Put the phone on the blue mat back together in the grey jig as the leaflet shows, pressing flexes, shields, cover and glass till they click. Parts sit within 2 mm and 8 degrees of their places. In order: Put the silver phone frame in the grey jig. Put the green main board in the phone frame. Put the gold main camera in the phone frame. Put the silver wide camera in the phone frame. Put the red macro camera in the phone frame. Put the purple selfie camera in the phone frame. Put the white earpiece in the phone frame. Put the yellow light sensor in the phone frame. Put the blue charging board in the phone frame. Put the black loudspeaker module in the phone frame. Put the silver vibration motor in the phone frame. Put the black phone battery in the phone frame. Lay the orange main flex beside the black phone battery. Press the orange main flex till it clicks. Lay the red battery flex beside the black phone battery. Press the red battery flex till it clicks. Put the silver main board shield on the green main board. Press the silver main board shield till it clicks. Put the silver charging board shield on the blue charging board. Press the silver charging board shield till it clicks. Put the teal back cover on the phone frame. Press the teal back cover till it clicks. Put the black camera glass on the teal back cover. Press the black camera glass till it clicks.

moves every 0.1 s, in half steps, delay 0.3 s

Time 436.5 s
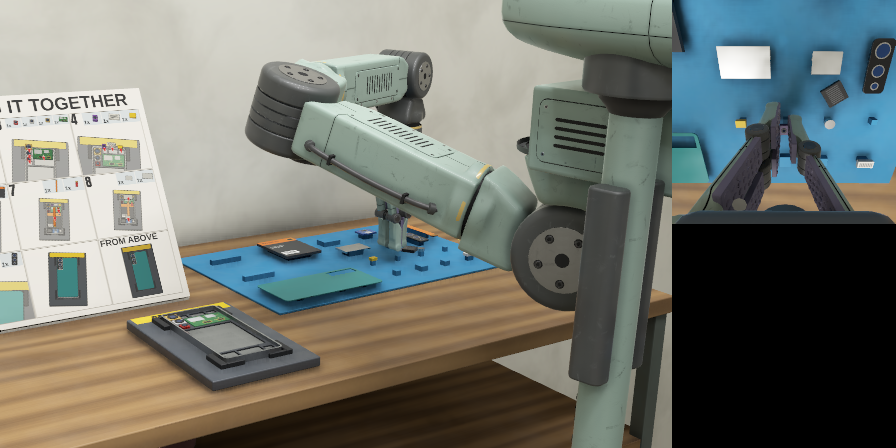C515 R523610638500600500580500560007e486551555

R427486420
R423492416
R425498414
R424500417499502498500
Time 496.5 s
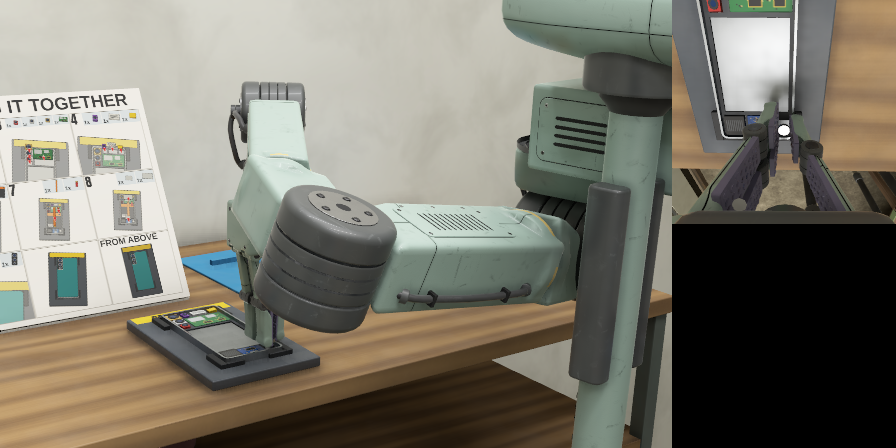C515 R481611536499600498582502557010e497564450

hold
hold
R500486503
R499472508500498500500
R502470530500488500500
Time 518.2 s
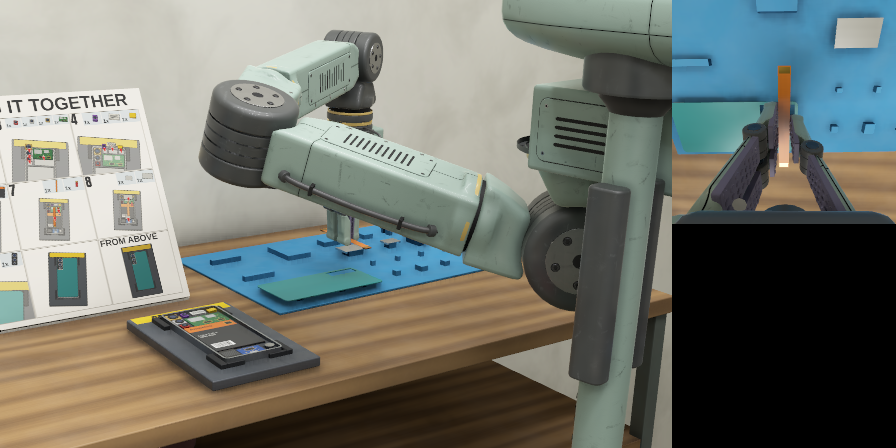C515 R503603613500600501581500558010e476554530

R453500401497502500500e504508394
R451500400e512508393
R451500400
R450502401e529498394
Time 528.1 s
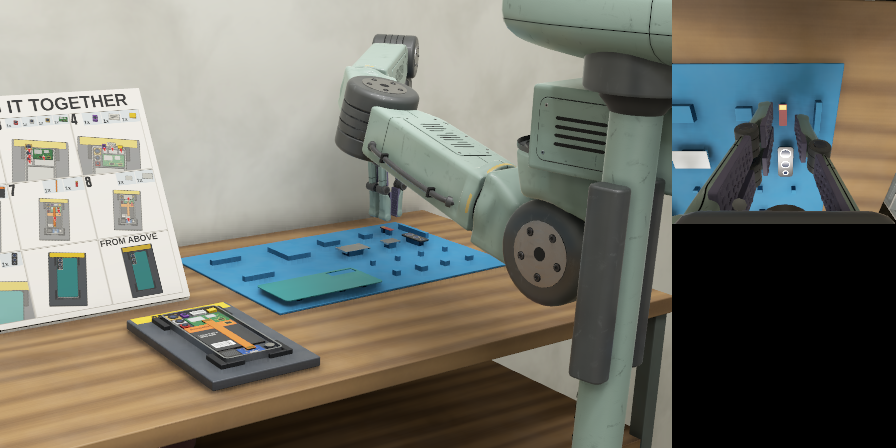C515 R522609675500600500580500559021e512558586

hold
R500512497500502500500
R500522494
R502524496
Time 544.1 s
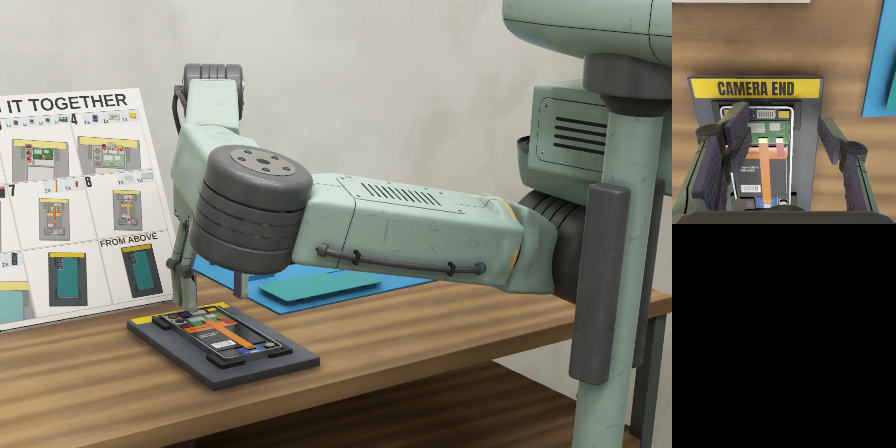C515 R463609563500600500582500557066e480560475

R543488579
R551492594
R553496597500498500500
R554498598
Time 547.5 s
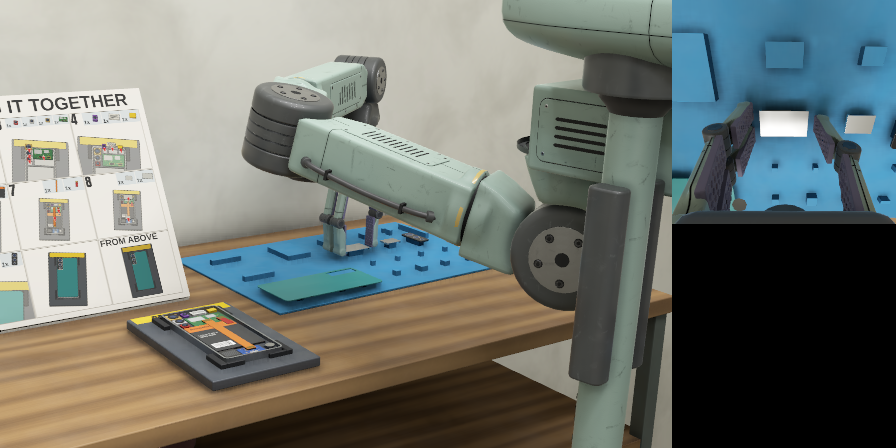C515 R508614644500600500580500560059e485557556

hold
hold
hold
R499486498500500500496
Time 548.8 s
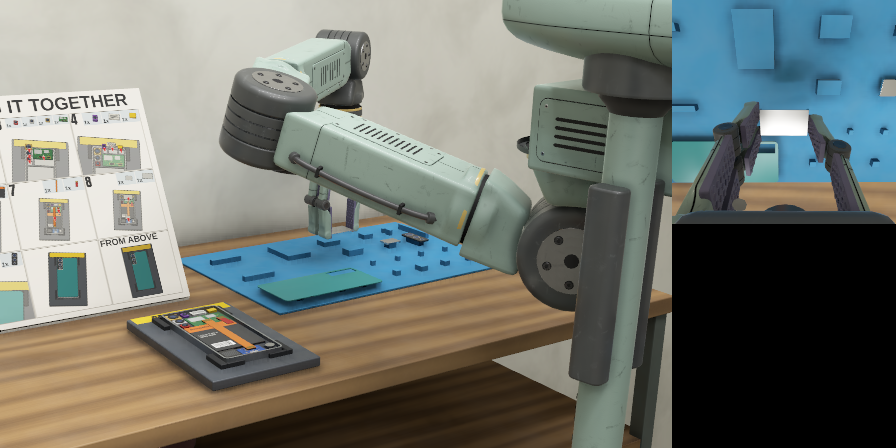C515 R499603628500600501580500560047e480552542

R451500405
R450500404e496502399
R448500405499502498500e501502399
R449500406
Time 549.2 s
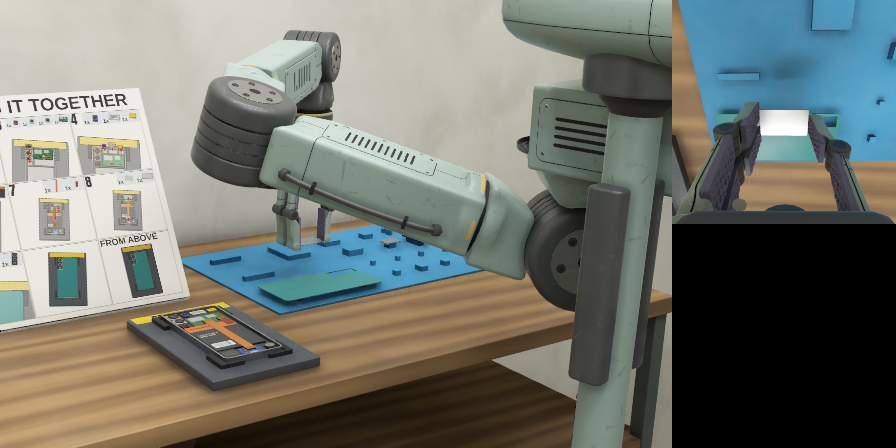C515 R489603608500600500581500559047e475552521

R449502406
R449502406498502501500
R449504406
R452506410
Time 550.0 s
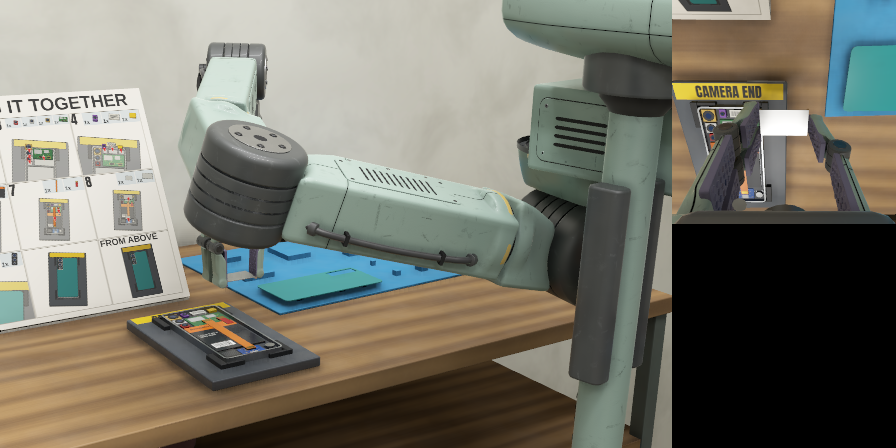C515 R468604568500600500582500558047e479556481

R486524475
R494522490
R499512498
R500504500
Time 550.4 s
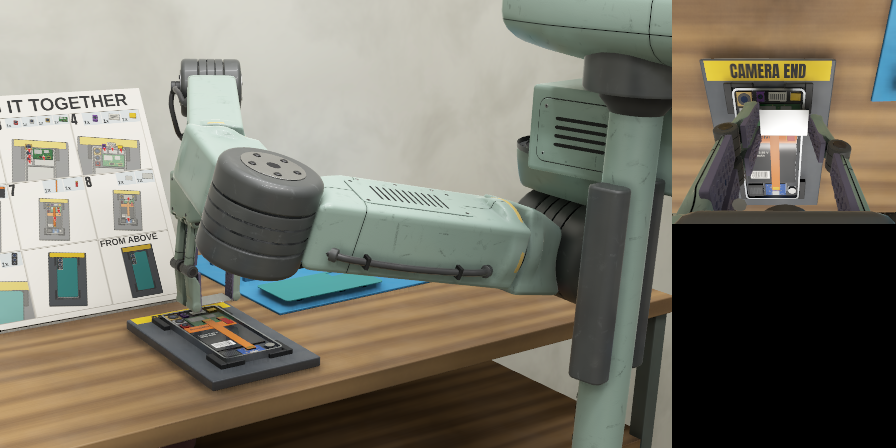C515 R462608557500600500582500557047e483560470

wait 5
R500502500
hold
R500502500
R500502500499500498500
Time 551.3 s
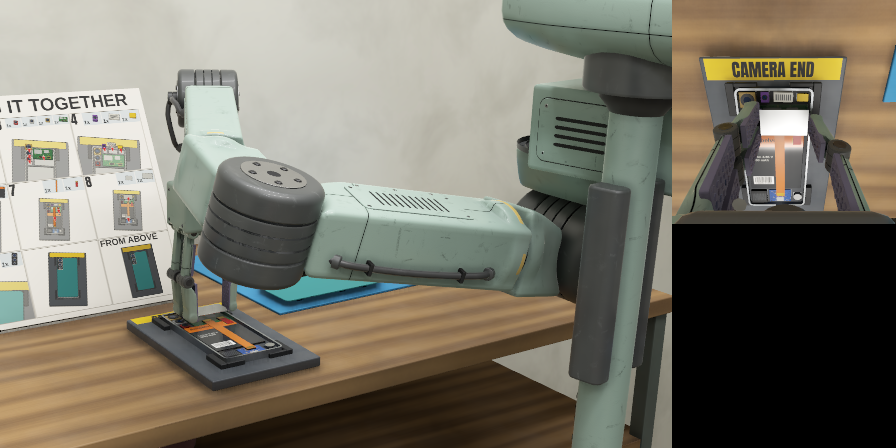C515 R462610556500600500582500557047e483562469

hold
R500502500
hold
hold
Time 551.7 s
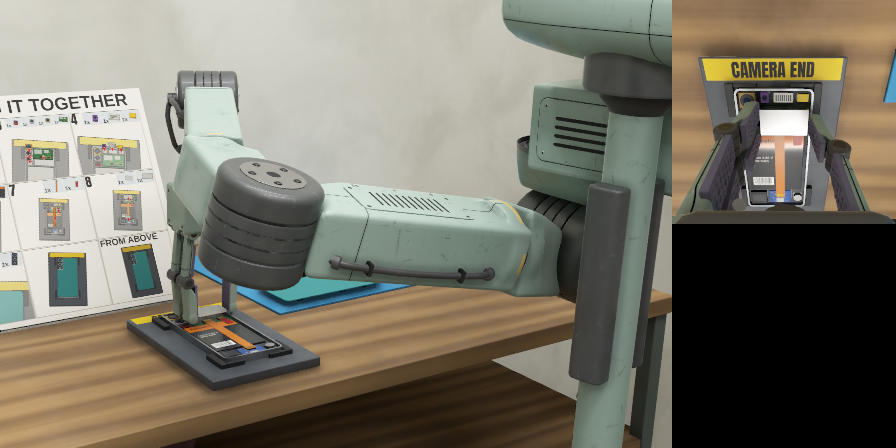C515 R462610556501600500582500557047e483562469

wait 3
R500500500500500500510
R500500500500500500506
hold
hold
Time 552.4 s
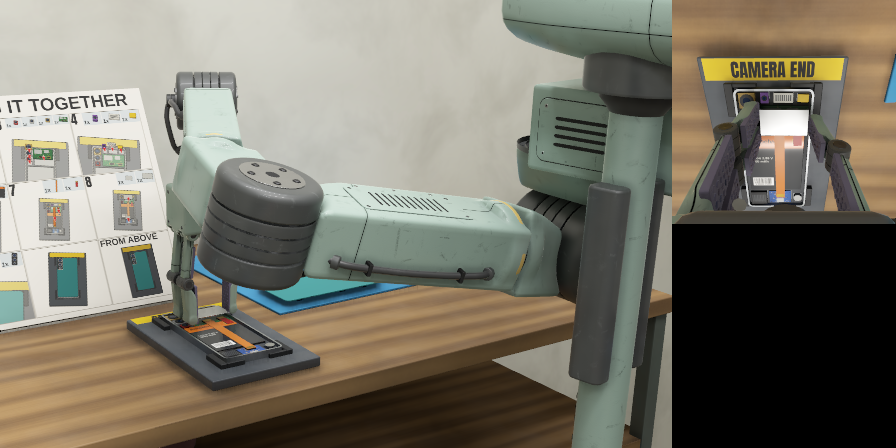C515 R462611556501600500582499557047e483562469

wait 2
R500498500
R500496500
R500494500
hold
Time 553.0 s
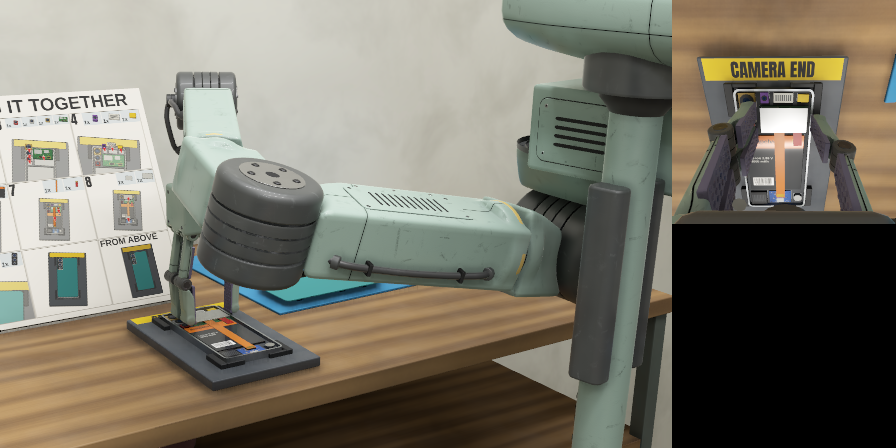C515 R462611556501600500582499557053e483562469

hold
R500500500501500502463
hold
hold
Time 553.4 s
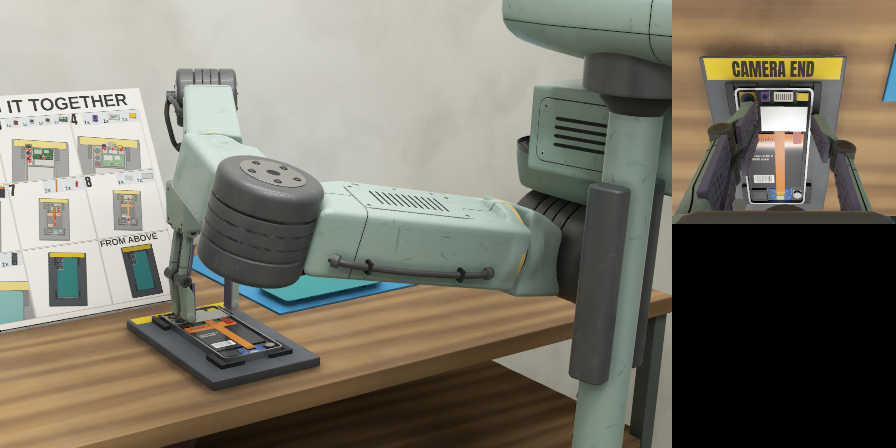C515 R462610556501600500582500557053e483562469

hold
hold
hold
hold
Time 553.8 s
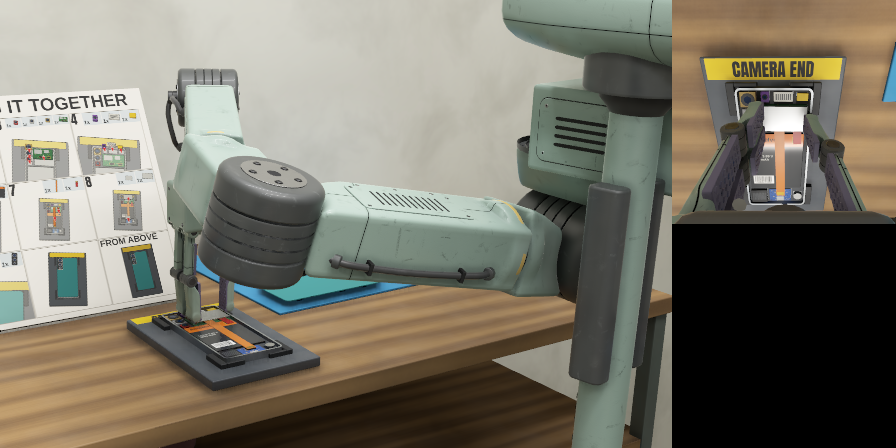C515 R462610556500600500582500557034e483562469

hold
R498502501
R500506500
R500510500
R500512500
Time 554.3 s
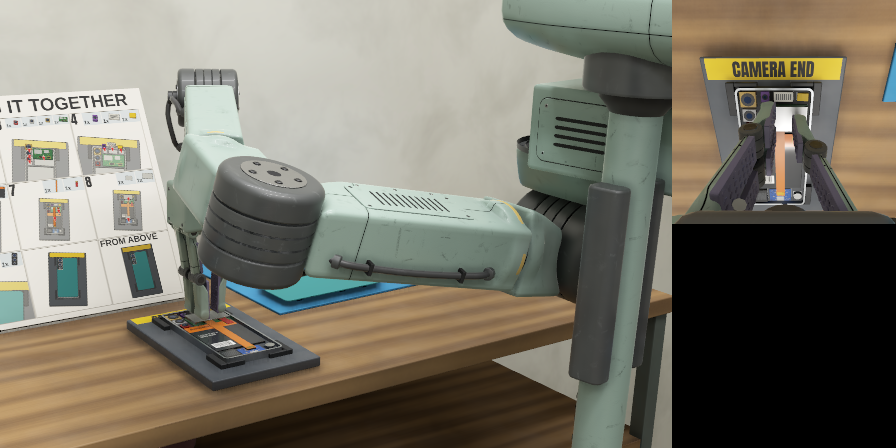C515 R462610556500600500582500557016e483562469

R500512500
R500516500
R500520500
R500524500
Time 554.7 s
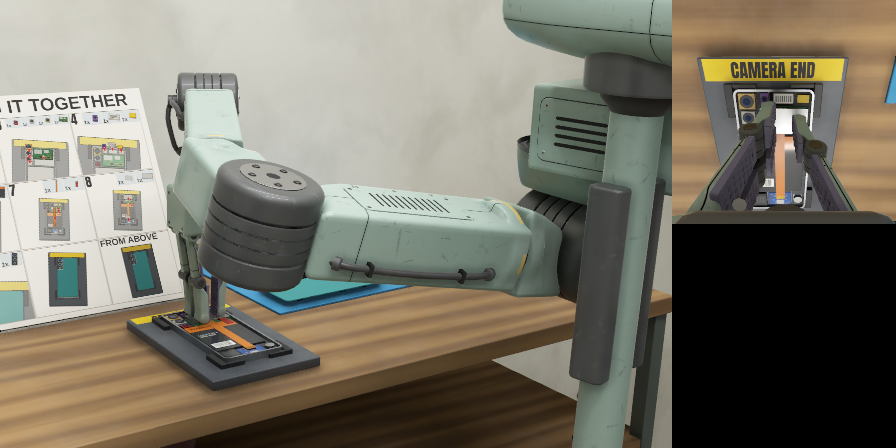C515 R462611556500600500582500557016e483562469

R498524501
R498528501
R498530501
R498532501
R498534501
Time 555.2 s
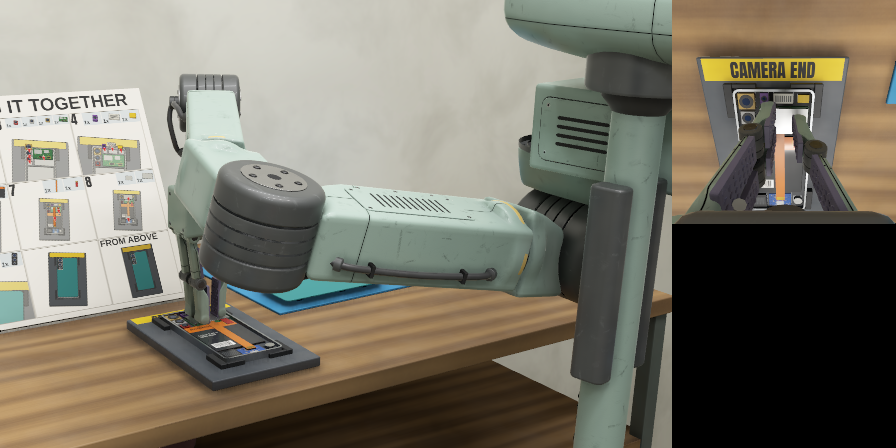C515 R462611556499600500582500557016e483563469

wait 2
R498520501
R500506503
R505482512
R515460527500500500523
R533458551
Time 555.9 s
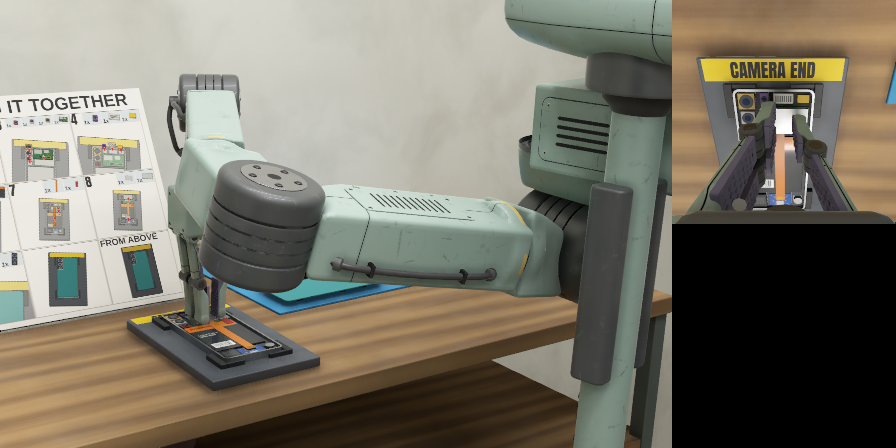C515 R462611556500600500582500557016e483563469

R546472573500498500500
R555484590
R556490591
R555496590
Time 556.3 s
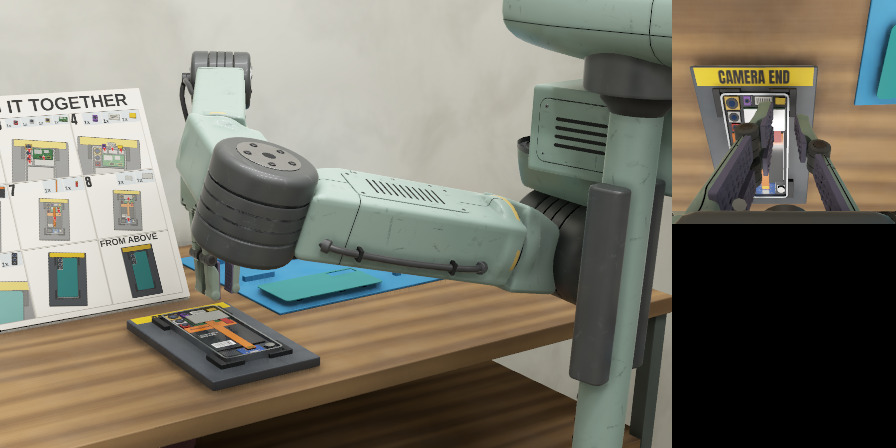C515 R466605563500600500582500557024e481559474

R554500588e486480585
R555500590
R557500588
R557500588502498499500
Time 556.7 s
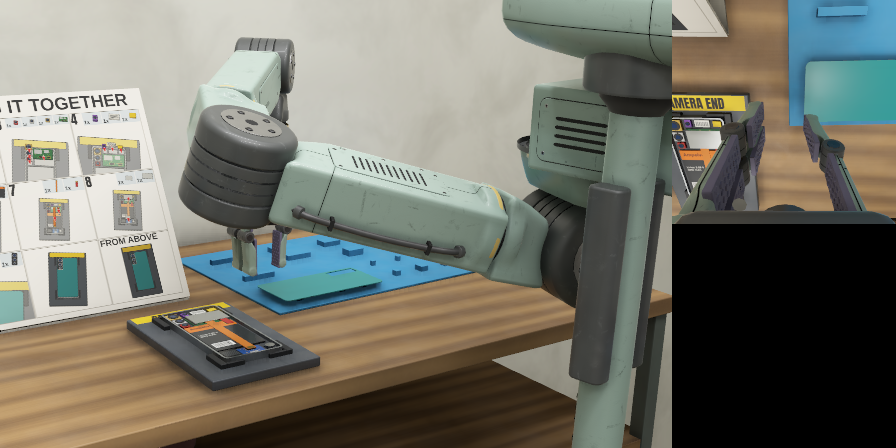C515 R478603583500600499582500558039e476555491

R555500590
R555500590501498502500
R555502590
R555500590
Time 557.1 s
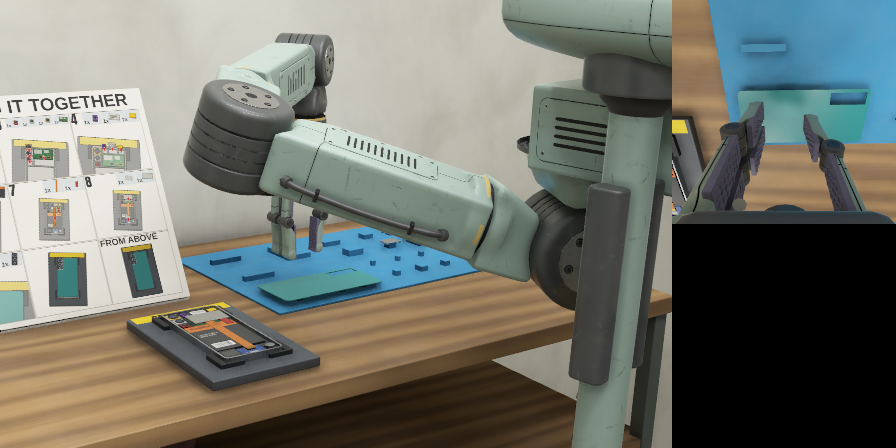C515 R490603602501600499581500558039e475551511

R555500590
R554500588502498499500
R557502588
R555504590
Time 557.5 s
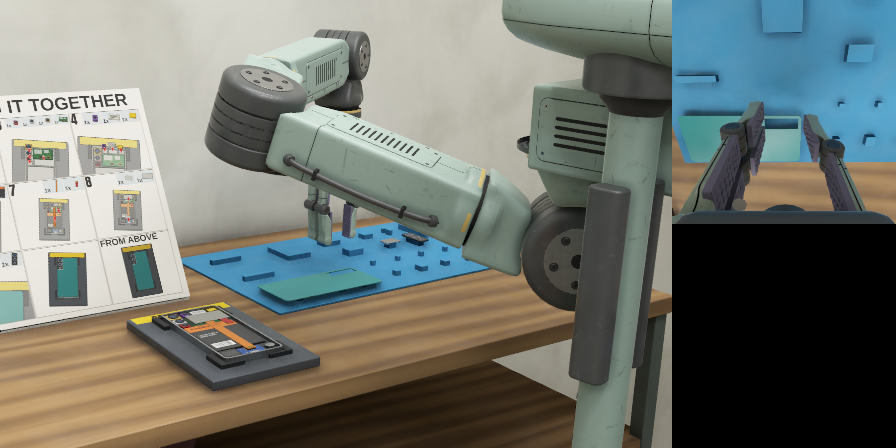C515 R501603621500600499581501559039e477550532

R553506587
R548508578
R542512564
R533518551
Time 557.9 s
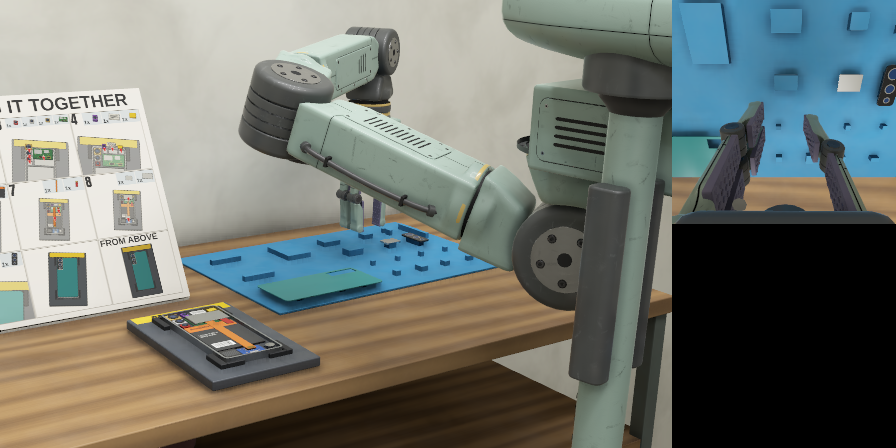C515 R513603640500600499580500560039e485550552

R522520539
R512522524501498502500
R506520510
R503512503
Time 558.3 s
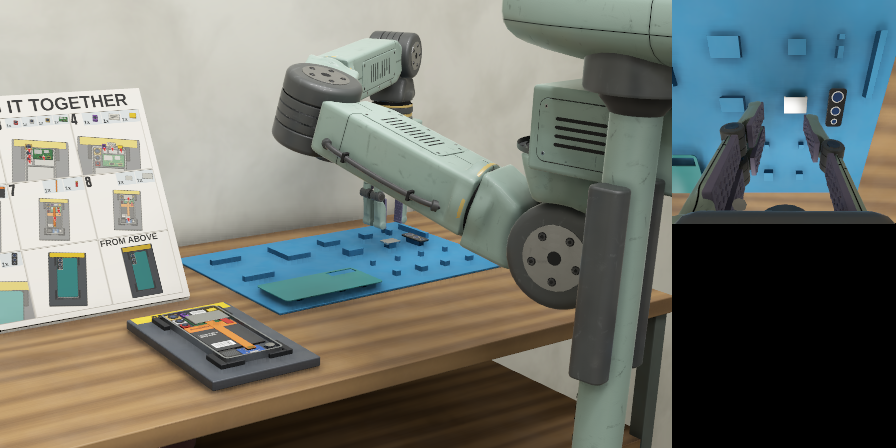C515 R521606653500600499580500560039e493553566

hold
hold
hold
hold
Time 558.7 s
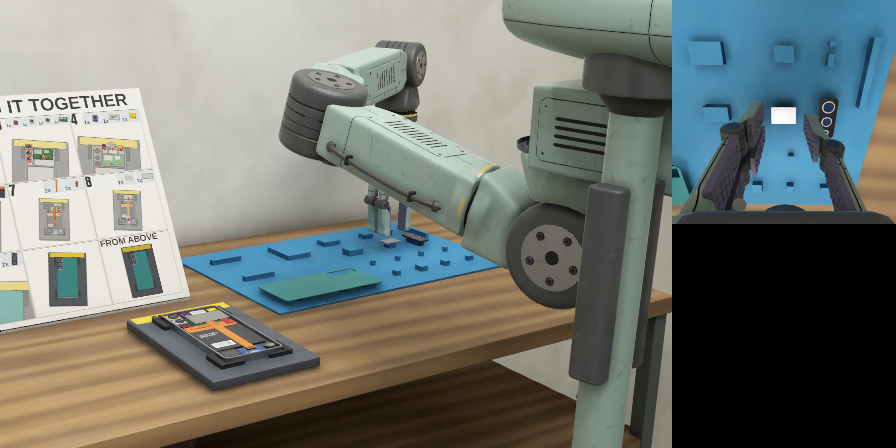C515 R523609655500600500580500560039e495555569

R499512498
R499522498500502500500
R500524500
R501518502
R500510500
hold
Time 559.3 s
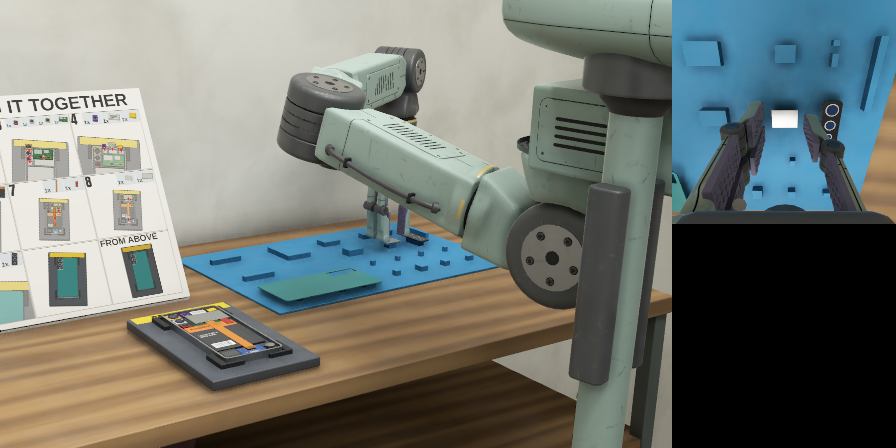C515 R522612655500600500580500560039e495556569

R500500500
R500500500500500500485
hold
R500500500
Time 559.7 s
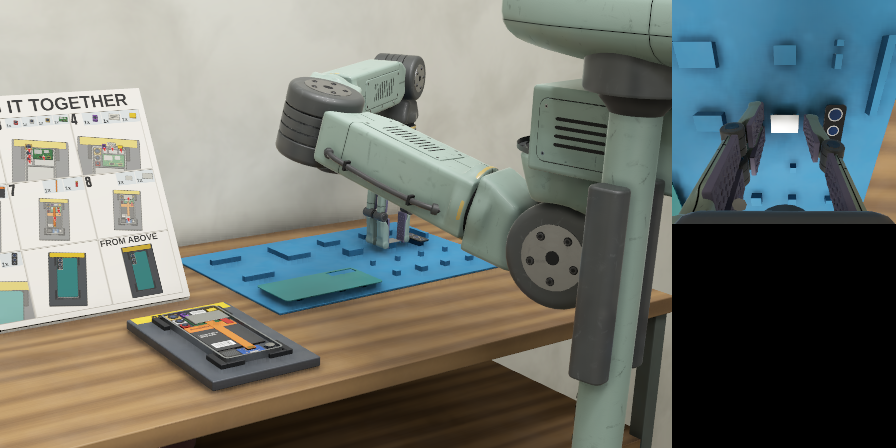C515 R522614655500600500580500560039e494557569

hold
hold
hold
R500486500500500500496
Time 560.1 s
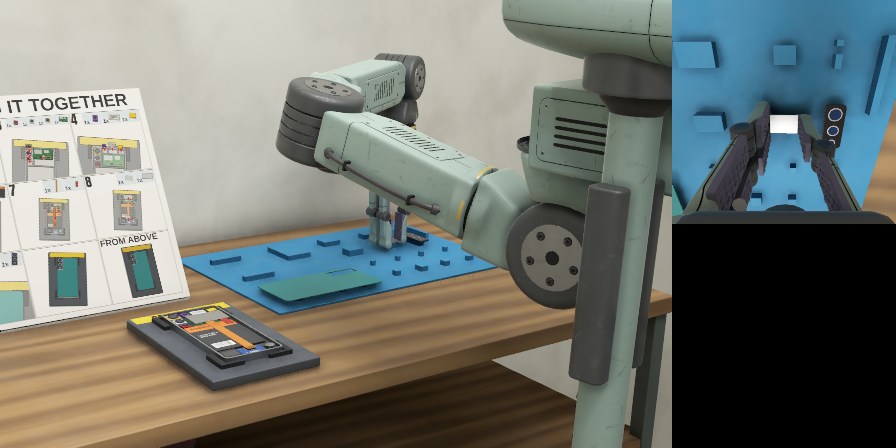C515 R522614655500600500580500560027e494557569

R499472496
R492460478
R482458455
R473464428
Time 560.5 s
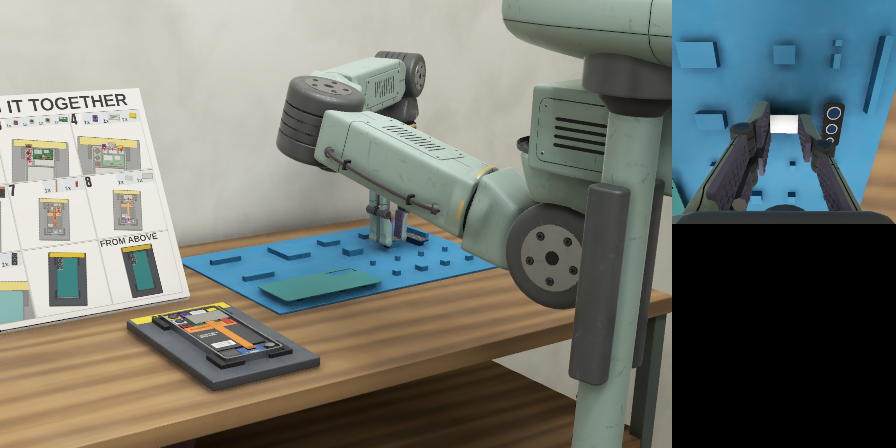C515 R522612655500600500580500560027e494556569

R466474411
R464486405e454482408
R463492400499502498500e457484403
R463496398
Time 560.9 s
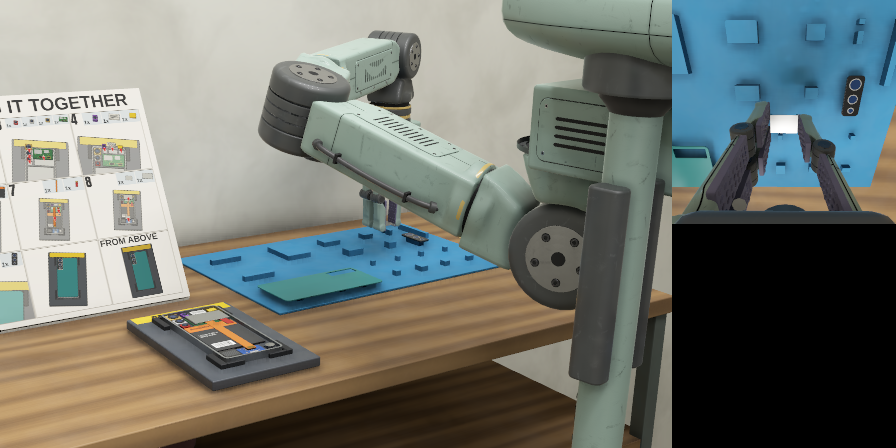C515 R518604644499600501580500560027e489552561

R463500398
R463502400
R463502400
R461500399
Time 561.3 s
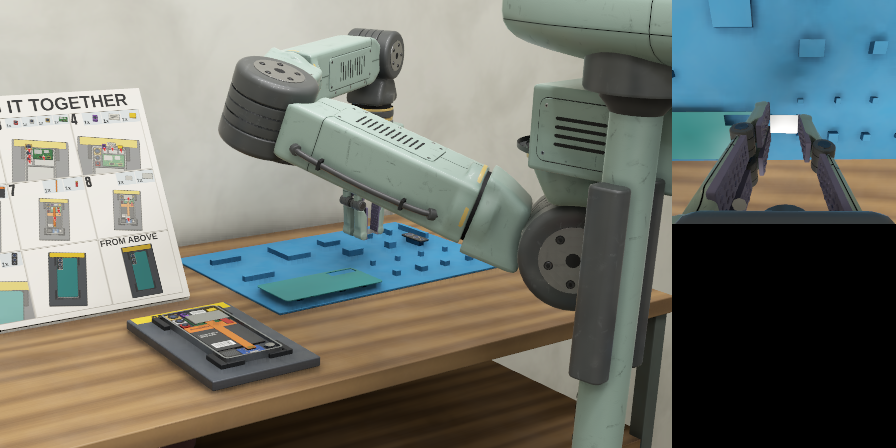C515 R511603623500600501581500559027e480548540

R463500400
R463500400497502500500
R463502400
R461502399
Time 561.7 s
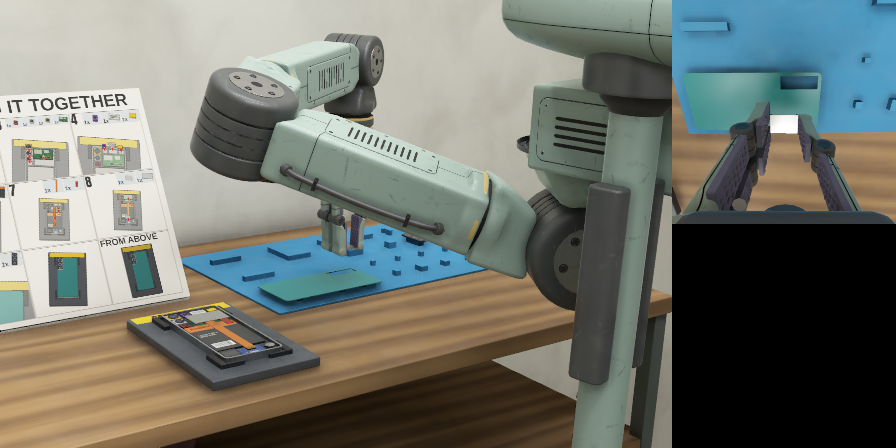C515 R503603601500600501581500559027e475549518

R463500400
R463500400
R463500400e531518395
R461502399499502498500e540520395
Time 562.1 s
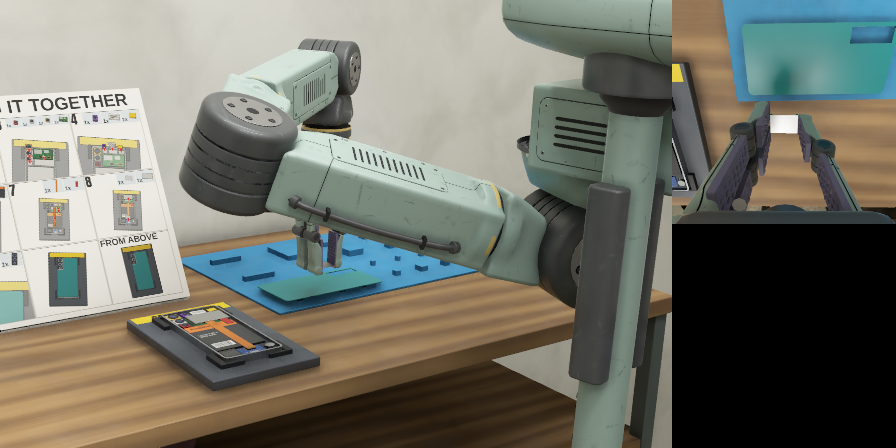C515 R495603580500600500581500558027e476552495

R463502400
R464504402
R465506406
R467508415e559498421
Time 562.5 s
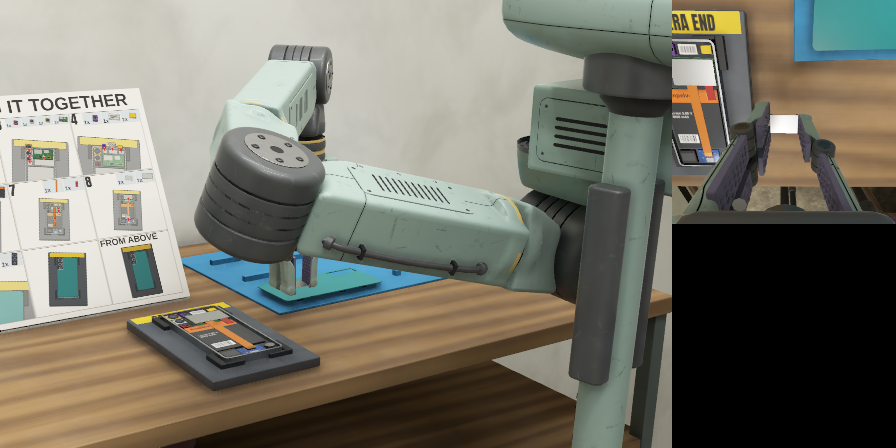C515 R487603559500600500582499558027e483557472

R472512427e558482438
R478518440e545498451
R484522456e528518468
R489524475
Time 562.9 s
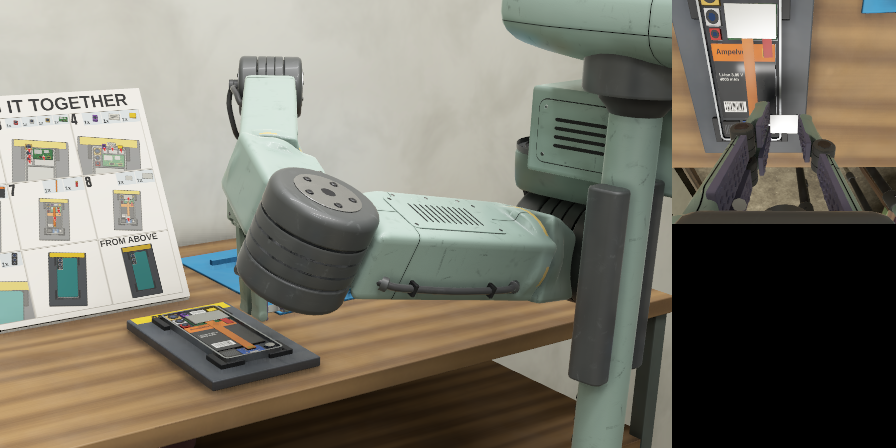C515 R480604540501600500582499558027e494561454

R495520488
R497512497
hold
hold
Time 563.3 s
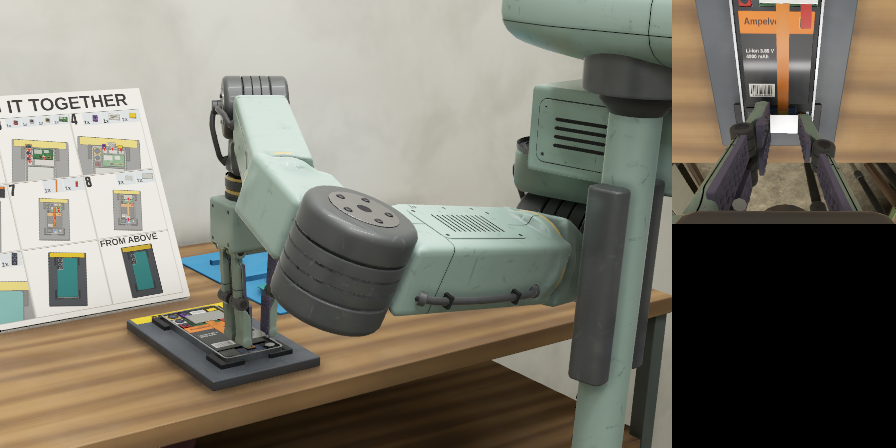C515 R477609532501600500582499557027e501563446

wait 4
R501502502
hold
hold
R500502500
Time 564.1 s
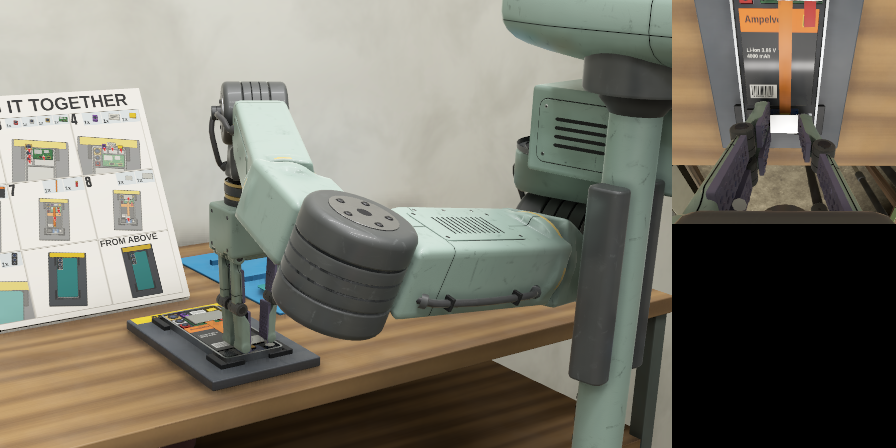C515 R477610532500600500582500558027e501564446

R500502500498500501500
R500502500
R500502500
hold
hold
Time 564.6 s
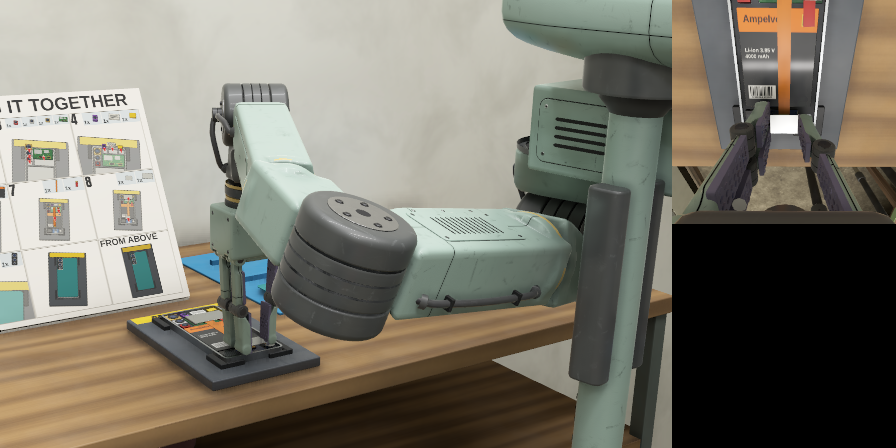C515 R477610532500600499582500558027e501564446

hold
hold
R500500500500500500510
R500500500500500500506
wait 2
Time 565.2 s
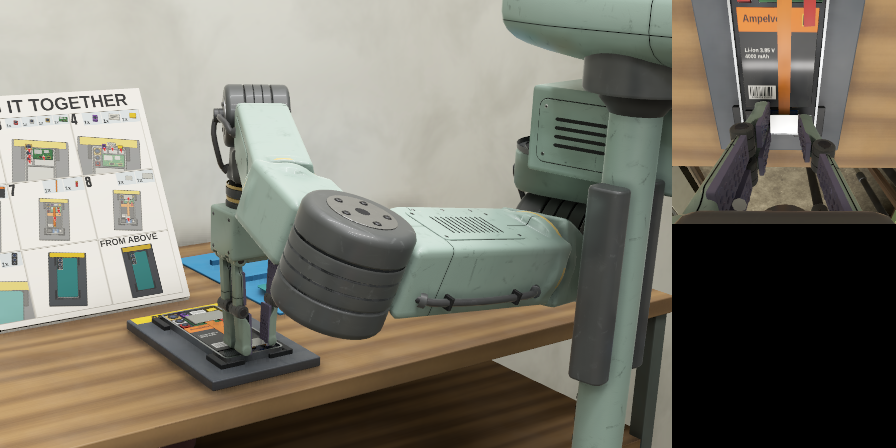C515 R477611532500600499582501558027e501564446

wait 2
R500498500
R500496500
hold
R498498501
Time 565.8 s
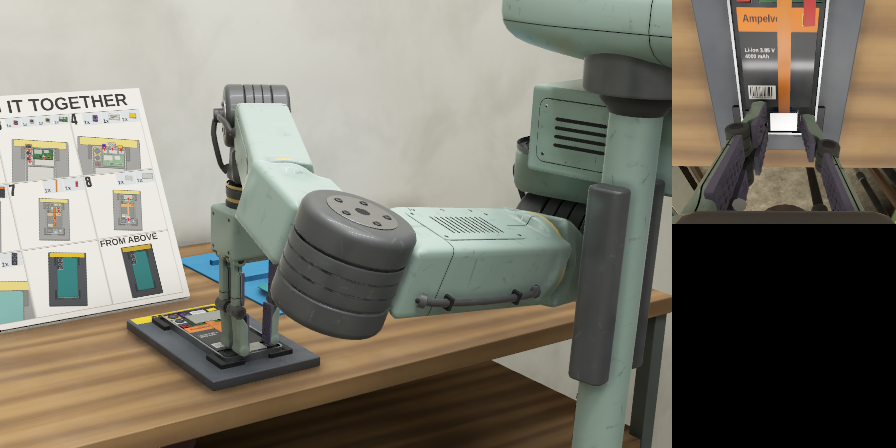C515 R477611532500600499582501558033e501564446

R494500508
R490500513502500499500
R492500512
R497500505
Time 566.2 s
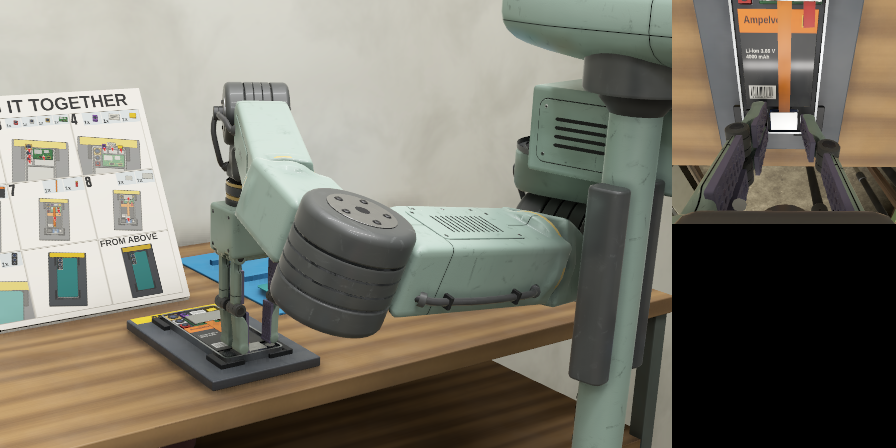C515 R477610532500600499582501558033e501563446

hold
R500500500501500502467
R500500500
hold
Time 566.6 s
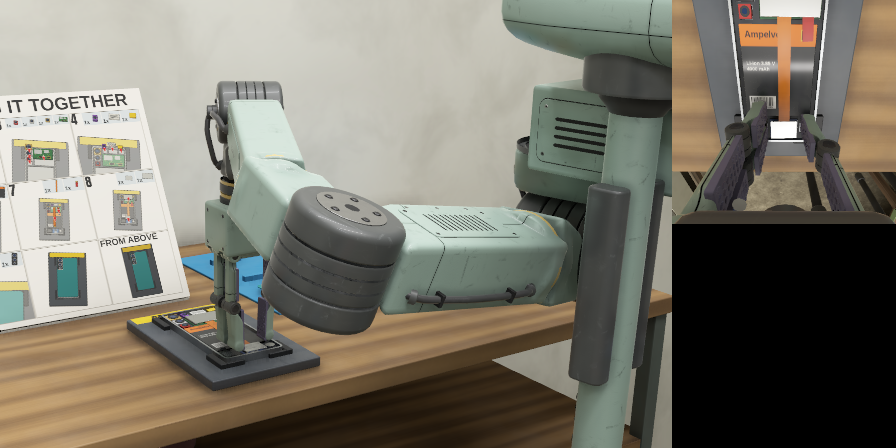C515 R476610534501600500582500558033e499563448

hold
hold
hold
hold
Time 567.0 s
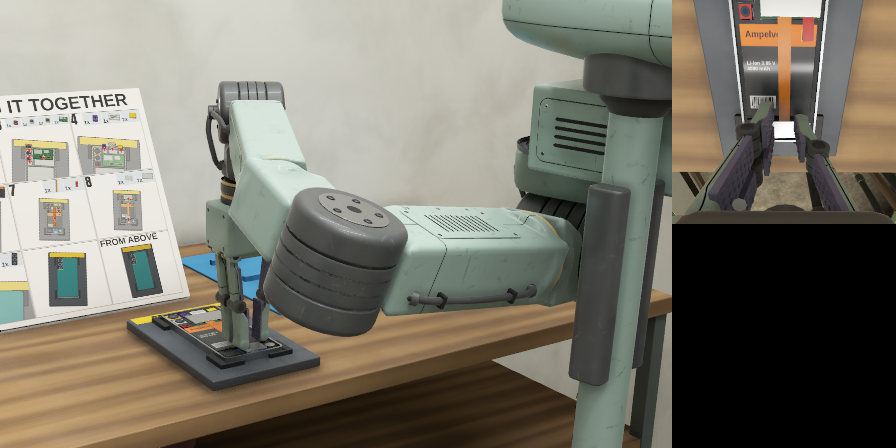C515 R476610534500600500582500558015e499564448

hold
R500502500
R500506500
R500510500
